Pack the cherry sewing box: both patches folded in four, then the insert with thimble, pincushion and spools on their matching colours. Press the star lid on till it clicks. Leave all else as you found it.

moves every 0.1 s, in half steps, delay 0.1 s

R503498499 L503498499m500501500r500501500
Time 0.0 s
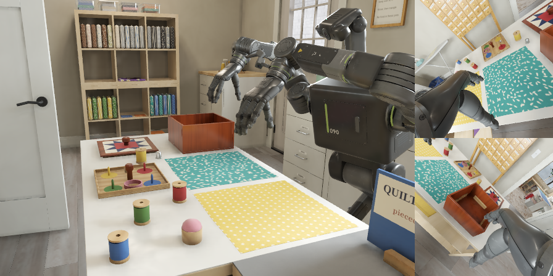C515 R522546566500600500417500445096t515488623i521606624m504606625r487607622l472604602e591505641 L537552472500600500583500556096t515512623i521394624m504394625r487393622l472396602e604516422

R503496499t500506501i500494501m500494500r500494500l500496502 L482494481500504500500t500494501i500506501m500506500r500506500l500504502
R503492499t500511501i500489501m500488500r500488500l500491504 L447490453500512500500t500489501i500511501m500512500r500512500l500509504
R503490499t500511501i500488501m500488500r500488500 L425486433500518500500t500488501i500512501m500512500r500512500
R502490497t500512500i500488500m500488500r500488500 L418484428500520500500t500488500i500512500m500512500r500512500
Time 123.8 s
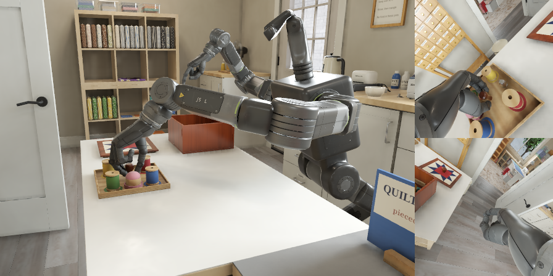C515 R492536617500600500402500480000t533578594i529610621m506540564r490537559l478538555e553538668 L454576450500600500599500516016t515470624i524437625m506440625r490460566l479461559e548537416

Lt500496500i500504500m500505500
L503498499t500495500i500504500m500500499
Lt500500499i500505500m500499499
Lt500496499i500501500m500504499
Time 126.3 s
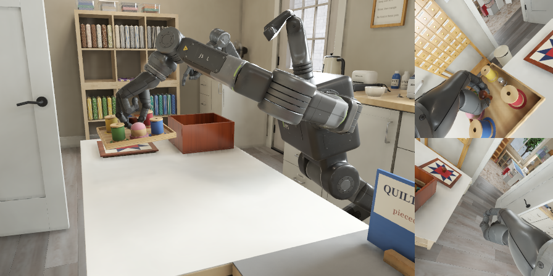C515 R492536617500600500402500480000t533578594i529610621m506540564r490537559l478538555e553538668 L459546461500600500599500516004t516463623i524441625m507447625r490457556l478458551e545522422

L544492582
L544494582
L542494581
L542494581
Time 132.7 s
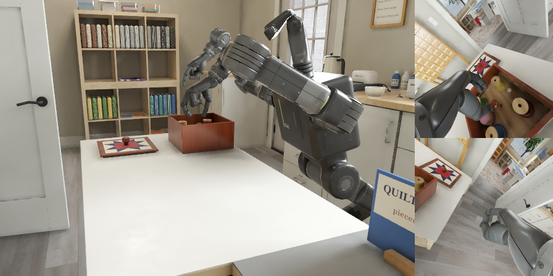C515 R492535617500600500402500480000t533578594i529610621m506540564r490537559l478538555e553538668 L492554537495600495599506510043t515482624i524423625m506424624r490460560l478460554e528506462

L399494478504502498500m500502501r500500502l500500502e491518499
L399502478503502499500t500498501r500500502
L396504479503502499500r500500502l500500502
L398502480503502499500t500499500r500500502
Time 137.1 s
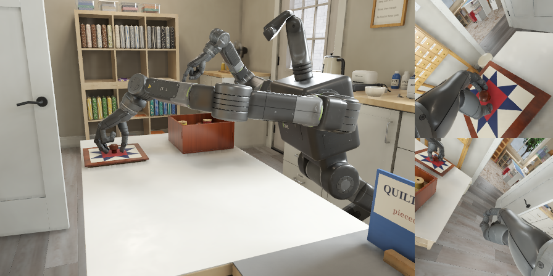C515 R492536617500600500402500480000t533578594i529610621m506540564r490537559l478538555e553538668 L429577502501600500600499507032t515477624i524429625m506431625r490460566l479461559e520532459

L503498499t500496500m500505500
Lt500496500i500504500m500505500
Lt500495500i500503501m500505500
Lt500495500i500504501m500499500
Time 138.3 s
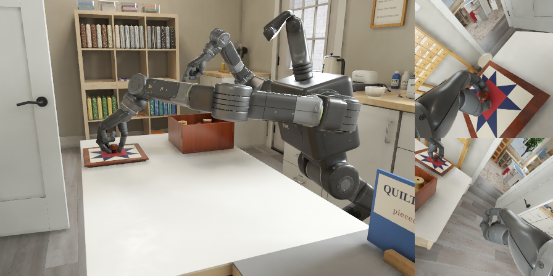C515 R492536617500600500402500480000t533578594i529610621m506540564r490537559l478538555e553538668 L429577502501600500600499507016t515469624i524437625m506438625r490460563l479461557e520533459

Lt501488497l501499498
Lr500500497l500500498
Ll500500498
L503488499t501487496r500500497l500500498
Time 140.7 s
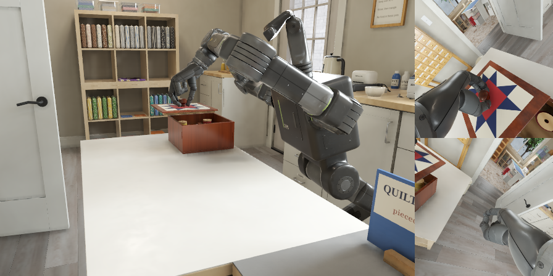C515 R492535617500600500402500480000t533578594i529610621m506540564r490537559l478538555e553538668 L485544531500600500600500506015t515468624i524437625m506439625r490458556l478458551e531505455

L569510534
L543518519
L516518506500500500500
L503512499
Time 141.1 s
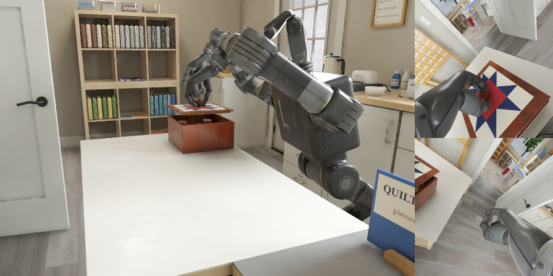C515 R492536617500600500402500480000t533578594i529610621m506540564r490537559l478538555e553538668 L497546537500600500600500505015t515468624i524437625m506439625r490458556l478458551e531502459

hold
hold
hold
L502502494499500502500
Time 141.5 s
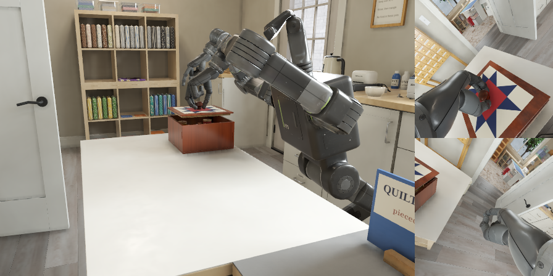C515 R492536617500600500402500480000t533578594i529610621m506540564r490537559l478538555e553538668 L497548538500600500600500505015t515468624i524437625m506439625r490458556l478458551e531503459

L502508489498498503500
L501512488
L502510489498498503500
L502508494
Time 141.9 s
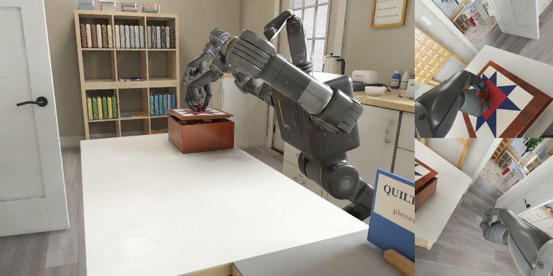C515 R492536617500600500402500480000t533578594i529610621m506540564r490537559l478538555e553538668 L496550536499600499600501506015t515468624i524437625m506439625r490458556l478458551e531503458

L502504497
L503502499
L503502499
L505500503
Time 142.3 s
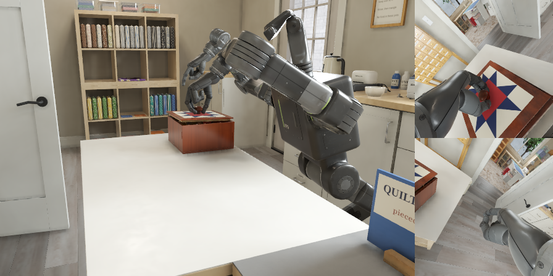C515 R492536617500600500402500480000t533578594i529610621m506540564r490537559l478538555e553538668 L496552536498600499600502507015t515468624i524437625m506439625r490458556l478458551e530504458

L506498506
L507496507
L507496507
L509496508
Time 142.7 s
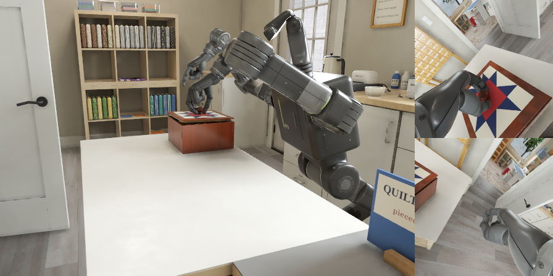C515 R492536617500600500402500480000t533578594i529610621m506540564r490537559l478538555e553538668 L497552537498600498600502506015t515468624i524437625m506439625r490458556l478458551e530504459

L506496509
L504498505503500499500
L503502499506500499500
L504504498506500499500
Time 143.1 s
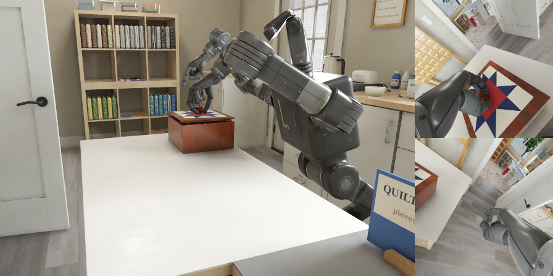C515 R491536617500600500402500480000t533578594i529610621m506540564r490537559l478538555e553538668 L498552538499600500600501507015t515468624i524437625m506439625r490458556l478458551e530504460

L504504498506500499500
L502502497505500496500
L502504497505500496500
L501508498
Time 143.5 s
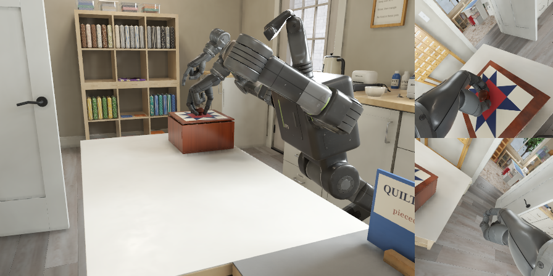C515 R492536617500600500402500480000t533578594i529610621m506540564r490537559l478538555e553538668 L498553538500600504600499507015t515468624i524437625m506439625r490458556l478458551e529506458

L503512499
L504512498
L504518498
L504522501
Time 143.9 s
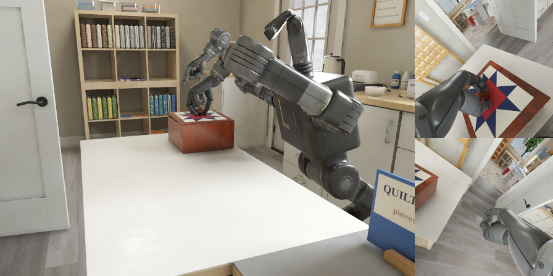C515 R492535617500600500402500480000t533578594i529610621m506540564r490537559l478538555e553538668 L497554538499600505600500507015t515468624i524437625m506439625r490458556l478458551e529506458

L504526501
hold
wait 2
L506514499
L506502499
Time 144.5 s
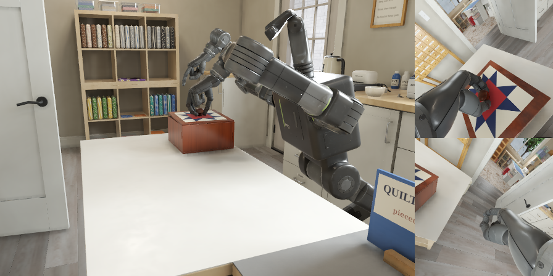C515 R492536617500600500402500480000t533578594i529610621m506540564r490537559l478538555e553538668 L497554538499600505600500507015t515468624i524438625m506439625r490458556l478458551e529507458

L504490498e507486504
L504478498e508484503
L504466498
L504466498
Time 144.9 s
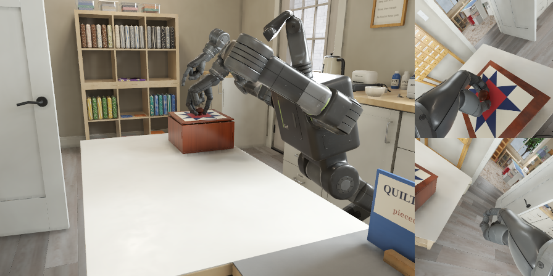C515 R491536617500600500402500480000t533578594i529610621m506540564r490537559l478538555e553538668 L497551538501600504600499507015t515468624i524438625m506439625r490458556l478458551e530504458

L501478498
hold
hold
hold
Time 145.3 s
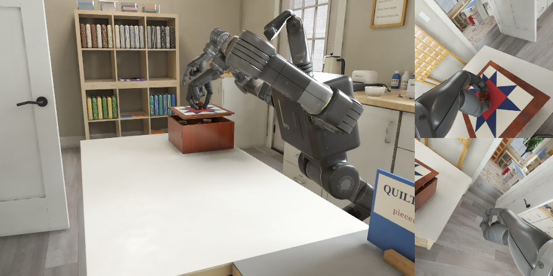C515 R492535617500600500402500480000t533578594i529610621m506540564r490537559l478538555e553538668 L497548538501600504600499507015t515468624i524438625m506439625r490458556l478458551e531503458

hold
L508502496499500497500
L510508492498500496500
L510510492497500493500
L510510492497500493500
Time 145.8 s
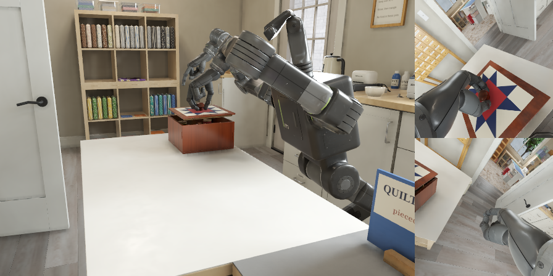C515 R492535617500600500402500480000t533578594i529610621m506540564r490537559l478538555e553538668 L498549537502600503600497507015t515468624i524438625m506439625r490458556l478458551e531504458

L506508494498500496500
L502504497
L501502498
L501504498
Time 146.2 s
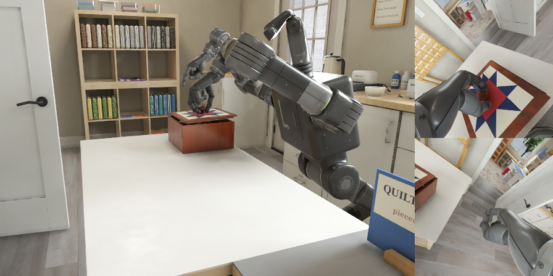C515 R492536617500600500402500480000t533578594i529610621m506540564r490537559l478538555e553538668 L499551537506600502600494507015t515468624i524438625m506439625r490458556l478458551e530505458

L499502502
L494498501
L493496503
L493498503t501484496i498508498r499499500
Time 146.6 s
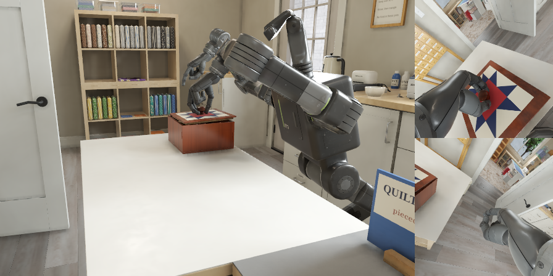C515 R492536617500600500402500480000t533578594i529610621m506540564r490537559l478538555e553538668 L498552537506600502600494507015t515468624i524438625m506439625r490458556l478458551e530505458

L492498504
L492498502
L497498501502500501500
L500502500502500504500
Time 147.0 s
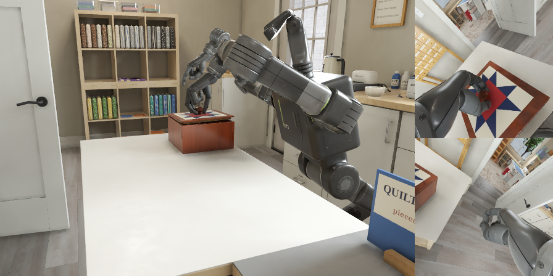C515 R492535617500600500402500480000t533578594i529610621m506540564r490537559l478538555e553538668 L497552538506600502600494507015t514469624i524438625m506440625r490457556l478458551e529506459

L501502498503500507500
L503502499503500507500
L503502499504500505500
L503504499504500505500
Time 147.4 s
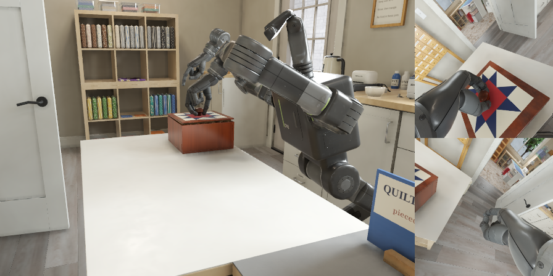C515 R492536617500600500402500480000t533578594i529610621m506540564r490537559l478538555e553538668 L497553538503600503600497507015t514469625i523438625m506440624r490457556l478458551e529506458

L501504498
L501506498
L501510498
L501516498
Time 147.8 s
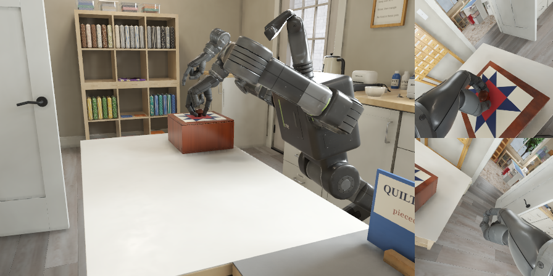C515 R492535617500600500402500480000t533578594i529610621m506540564r490537559l478538555e553538668 L497554538501600505600499507015t514469624i523438625m506440625r490457556l478458551e529507457

L500520500
L500522500t502483495m500505498
L500522500
hold
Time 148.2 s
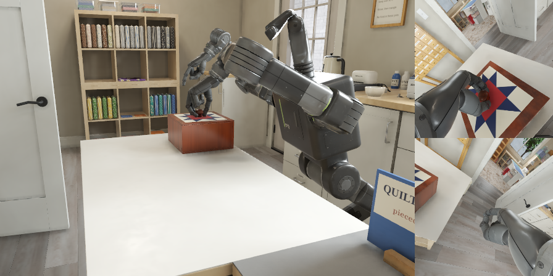C515 R492535617500600500402500480000t533578594i529610621m506540564r490537559l478538555e553538668 L497554538501600505600499507015t514469624i523438625m506440624r490457556l478458551e529507457

hold
L501516498
L501508498e502496501
L503500499e503492502
L504494498502500501500e504494498
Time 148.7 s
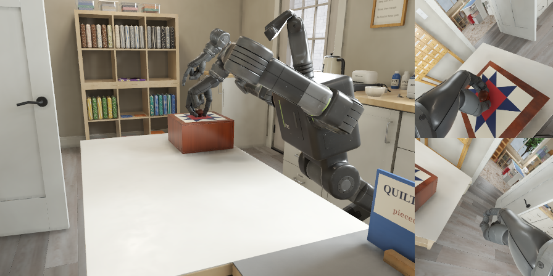C515 R492536617500600500402500480000t533578594i529610621m506540564r490537559l478538555e553538668 L497554538501600505600498507015t514469624i523438625m506440625r490457556l478458551e529507457

hold
hold
hold
hold
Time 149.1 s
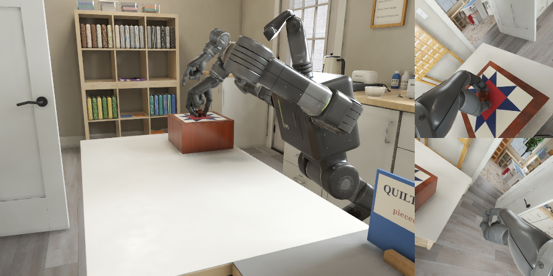C515 R491536617500600500402500480000t533578594i529610621m506540564r490537559l478538555e553538668 L497554538501600505600499507015t514468624i524438625m506439625r490457556l478458551e529506457

L503496499t501488496i499506498m500505498
L503500499t500496499i500502499m500502499
Lt500501500i500499500m500499500
L503496499t500501500i500499500
L501474498t500502500i500498500m500498500
L504448498t500503500i500498500m500497500
L513426494t500505500i499496500m500497499r500501501l500501501
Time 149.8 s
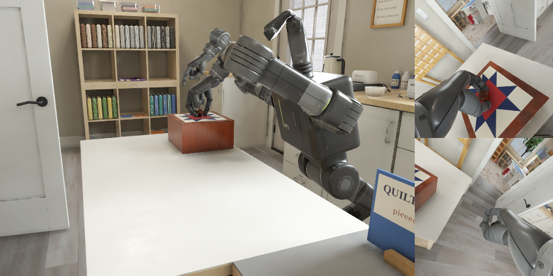C515 R491536617500600500402500480000t533578594i529610621m506540564r490537559l478538555e553538668 L497551538501600506600499507023t514472625i524434626m506435626r490457556l478458551e530505457

L528422490t501510499i500490499m500490499r500501504
L548422482t501514500i500486500m501485500l501502505e531460489
L564426476t501515500i500485500m501485500r500501507l500501503e538458479
L577428472t500510500i500491500l501501506
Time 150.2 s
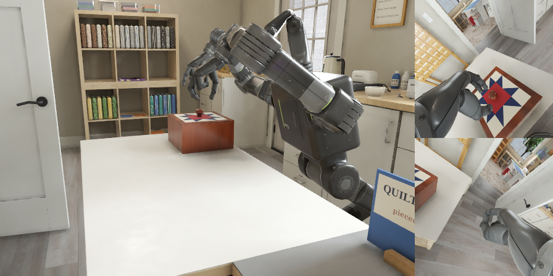C515 R492536617500600500402500480000t533578594i529610621m506540564r490537559l478538555e553538668 L502537536501600506600499507041t515481624i524425625m506425625r490458559l478460553e535499456

L563446477t500505500r500501505
L532474488r500500502l501501504
Lr500500501
hold
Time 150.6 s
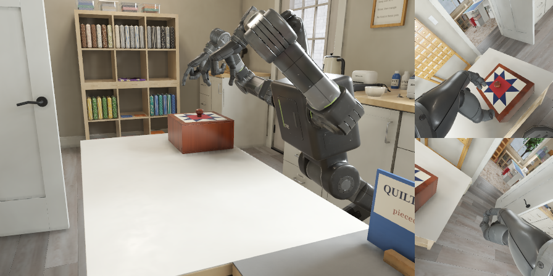C515 R492535617500600500402500480000t533578594i529610621m506540564r490537559l478538555e553538668 L514526532500600506600500507060t515491624i524416625m507416625r490460566l479461559e541493452

hold
hold
hold
Rt500498502
